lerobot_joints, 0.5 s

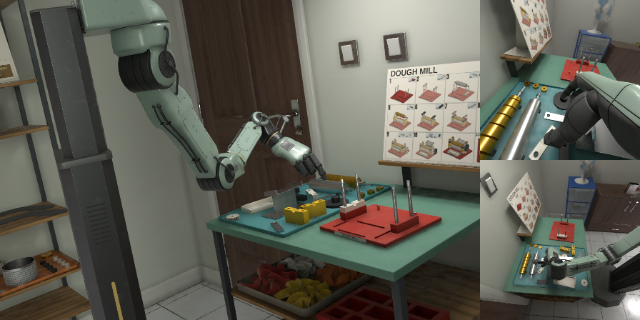R joints -42 28 83 -47 -107 117, 630 271 858, 45 6 -89, 13 -99 0, 62, tips 19 1 149, 19 111 150, 8 53 90, -13 48 79. Torso joints 590. Base. Camera -165 -1314 1300, 31 93 -20, 92 -35 -16
{"j1.pos": -42.3, "j2.pos": 28.3, "j3.pos": 83.1, "j4.pos": -47.3, "j5.pos": -107.4, "j6.pos": 117.4, "grip.pos": 54, "thumb_x.pos": 19.3, "thumb_y.pos": 0.7, "thumb_z.pos": 148.6, "index_x.pos": 19.3, "index_y.pos": 111.4, "index_z.pos": 149.9, "middle_x.pos": 8.0, "middle_y.pos": 52.6, "middle_z.pos": 89.5, "ring_x.pos": -13.5, "ring_y.pos": 48.4, "ring_z.pos": 79.4, "t1.pos": 590.1, "forward.pos": 0.0, "left.pos": 0.0, "turn_left.pos": 0.0}

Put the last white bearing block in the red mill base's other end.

{"j1.pos": -45.2, "j2.pos": 41.3, "j3.pos": 56.5, "j4.pos": -43.9, "j5.pos": -110.9, "j6.pos": 141.1, "grip.pos": 54, "thumb_x.pos": 19.4, "thumb_y.pos": 0.7, "thumb_z.pos": 148.3, "index_x.pos": 19.3, "index_y.pos": 111.6, "index_z.pos": 149.8, "middle_x.pos": 8.0, "middle_y.pos": 52.1, "middle_z.pos": 89.1, "ring_x.pos": -13.5, "ring_y.pos": 48.4, "ring_z.pos": 79.5, "t1.pos": 590.1, "forward.pos": 0.0, "left.pos": 0.0, "turn_left.pos": 0.0}
